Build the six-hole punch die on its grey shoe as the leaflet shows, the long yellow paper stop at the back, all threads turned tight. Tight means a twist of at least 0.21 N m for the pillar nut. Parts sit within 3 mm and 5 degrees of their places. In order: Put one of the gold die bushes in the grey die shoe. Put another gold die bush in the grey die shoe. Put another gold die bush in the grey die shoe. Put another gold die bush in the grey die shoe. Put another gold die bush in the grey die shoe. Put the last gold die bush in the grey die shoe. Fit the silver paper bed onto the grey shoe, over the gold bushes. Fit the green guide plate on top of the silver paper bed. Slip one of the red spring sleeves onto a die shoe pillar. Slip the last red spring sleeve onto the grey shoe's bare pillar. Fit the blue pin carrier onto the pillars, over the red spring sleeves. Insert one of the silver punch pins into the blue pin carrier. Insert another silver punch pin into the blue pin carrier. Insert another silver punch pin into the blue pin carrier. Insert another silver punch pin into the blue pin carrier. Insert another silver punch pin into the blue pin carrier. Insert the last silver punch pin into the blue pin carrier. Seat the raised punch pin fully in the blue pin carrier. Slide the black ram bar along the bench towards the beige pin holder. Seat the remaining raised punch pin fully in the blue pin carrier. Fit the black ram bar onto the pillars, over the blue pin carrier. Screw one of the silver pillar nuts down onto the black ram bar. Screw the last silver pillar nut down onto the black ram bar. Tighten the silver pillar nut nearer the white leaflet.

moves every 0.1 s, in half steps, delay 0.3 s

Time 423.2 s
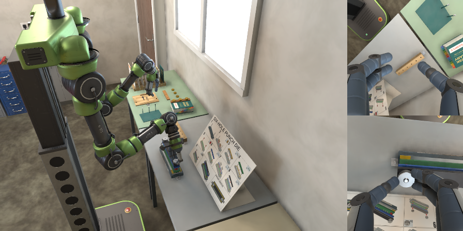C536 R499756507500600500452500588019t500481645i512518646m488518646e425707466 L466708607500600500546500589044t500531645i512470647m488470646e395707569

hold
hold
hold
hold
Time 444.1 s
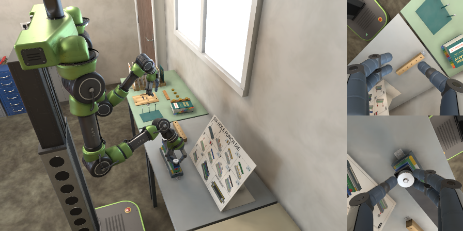C536 R499756507500600500402500518025t500479646i512521647m488521647e414707456 L466708607500600500546500589044t500531645i512470647m488470646e395707569

Rt500519493i500488496m500489496
R499500498500502500500t500528487i500481492m500482492
R499500498500516500500t500529486i500479492m500480492
R497498499500532500500i500479491
R497498499500544500500t500526487
R497498499500546500500
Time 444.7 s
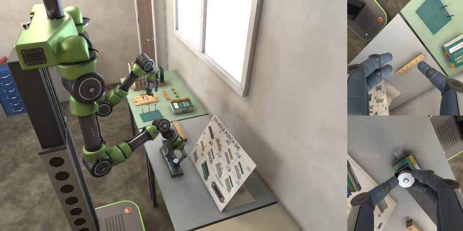C536 R499756507500600500402500518020t500481645i512519646m488518646e414707456 L466708607500600500546500589044t500531645i512470647m488470646e395707569

R497498499500536500500i500480492
hold
hold
Rm500478491
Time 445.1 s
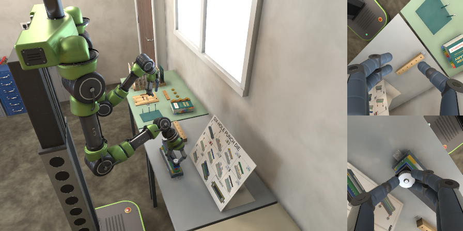C536 R499756507500600500408500539019t500482645i512518646m488518646e417707458 L466708607500600500546500589044t500531645i512470647m488470646e395707569

hold
hold
R498498501500518500500
R498498501500534500500
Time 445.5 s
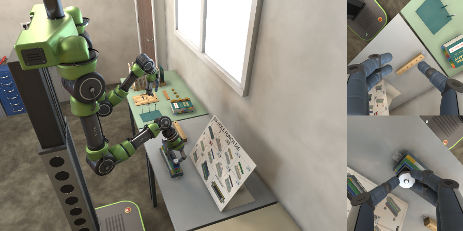C536 R499756507500600500410500544019t500482645i512517646m488519646e417708459 L466708607500600500546500589044t500531645i512470647m488470646e395707569

R498498501500546500500
R498498501500550500500
R498498501500538500500
hold
hold
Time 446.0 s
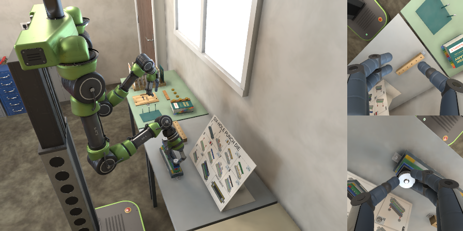C536 R499756507500600500419499558019t500482645i512517646m488519646e420708461 L466708607500600500546500589044t500531645i512470647m488470646e395707569

hold
hold
R498498501500520500500
R498498501500532500500
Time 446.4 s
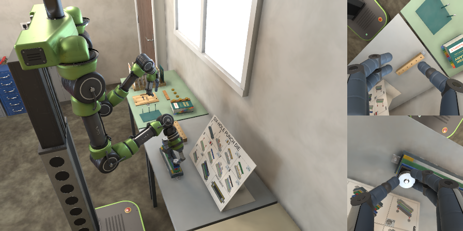C536 R499756507500600500426499567019t500482645i512517646m488519646e421707462 L466708607500600500546500589044t500531645i512470647m488470646e395707569

R500498500500532500500
hold
hold
Ri500482493m500476490
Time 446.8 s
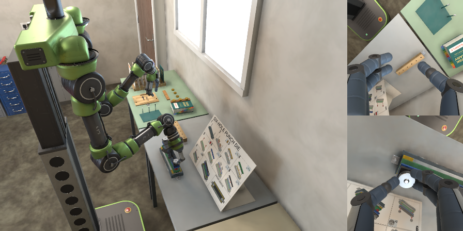C536 R499756507499600500431499572019t500482645i512517646m488519646e422707463 L466708607500600500546500589044t500531645i512470647m488470646e395707569

R501498502
hold
R501498502499510498500
R501498502499526498500
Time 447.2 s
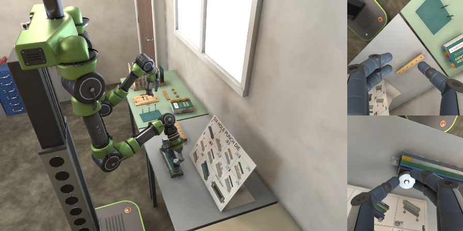C536 R499756506499600500437499578019t500482645i512516646m488520647e423707464 L465708607500600500546500589044t500531645i512470647m488470646e395707569

R501498502501532497500
hold
Rt500525489i500485494m500474489
R504498502500506500500
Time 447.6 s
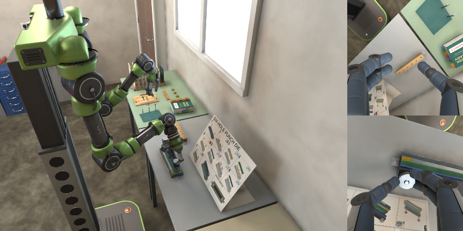C536 R498756506499600500441500581018t500482644i512516646m488520647e423707464 L466708607500600500546500589044t500531645i512470647m488470646e395707569

hold
hold
R504496502t500519492i500489496m500480492
Rt500507498i500496499m500493498
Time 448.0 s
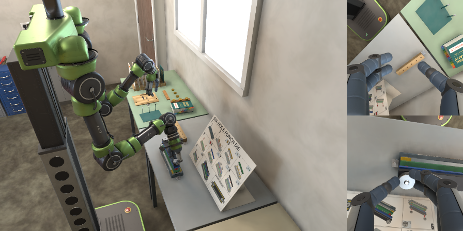C536 R498756506500600500449500586018t500483644i512515645m488521647e424707465 L465708607500600500546500589044t500531645i512470647m488470646e395707569

Rt500499500i500501500m500501500
R504494502t500498500i500502500m500502500
R504478502t500497500i500503500m500503500
R502460499t500496500i500503500m500504500
R492450491t500487500i500514500m500511500
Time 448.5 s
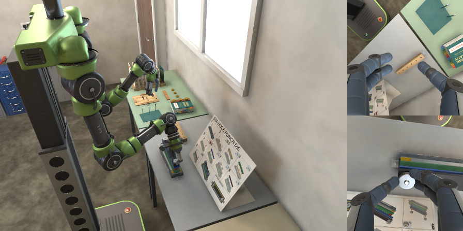C536 R498756506499600500450500586021t500481645i512517646m488523647e425707465 L466708607500600500546500589044t500531645i512470647m488470646e395707569

R476450480500502500500t500480501i500522500m500518500
R449460456t500480500i500522500 L496498498
R427470435500504500500t500487500
R407486414500504500500
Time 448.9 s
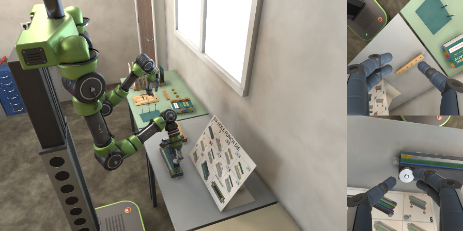C536 R498750506500600500450500587037t500473645i512525647m488529647e425707465 L466708607500600500546500589044t500531645i512470647m488470646e395707569

R397500406500504500500
R398518408500504500500t500499500m500501500
R408532416500504500500
R430540437
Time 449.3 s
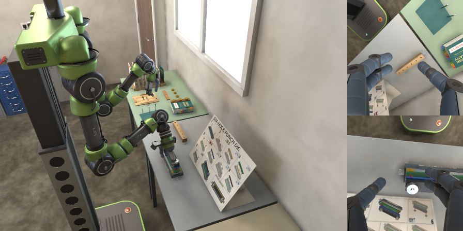C536 R487746496500600500452500588068t500457645i512542646m488542647e416707458 L466708607500600500546500589044t500531645i512470647m488470646e395707569

R453542459
R475532478500502500500
hold
hold
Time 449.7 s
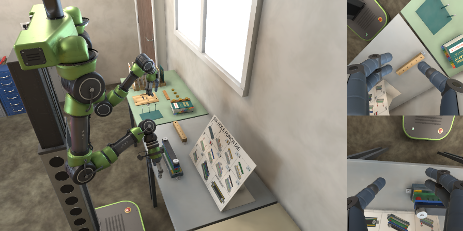C536 R472752483500600501453500589069t500456645i512543646m488542647e398704443 L465708607500600500546500589044t500531645i512470647m488470646e395707569

hold
hold
hold
hold
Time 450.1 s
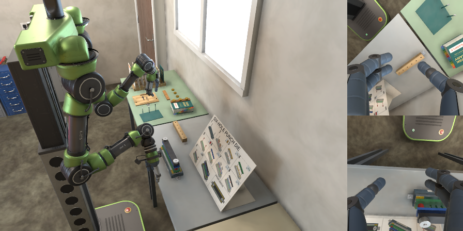C536 R471754482500600500454500589069t500456645i512543646m488542647e397703441 L466708607500600500546500589044t500531645i512470647m488470646e395707569

hold
hold
hold
hold
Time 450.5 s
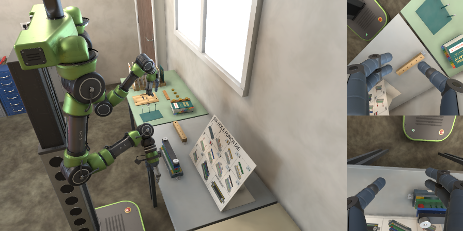C536 R471754482500600500454500589069t500456645i512543646m488542647e397703441 L466708607500600500546500589044t500531645i512470647m488470646e395707569

hold
hold
hold
hold
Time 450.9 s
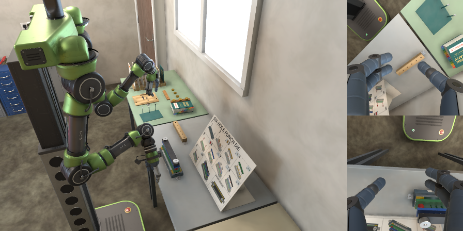C536 R471754482500600500454500589069t500456645i512543646m488542647e397703441 L466708607500600500546500589044t500531645i512470647m488470646e395707569

done
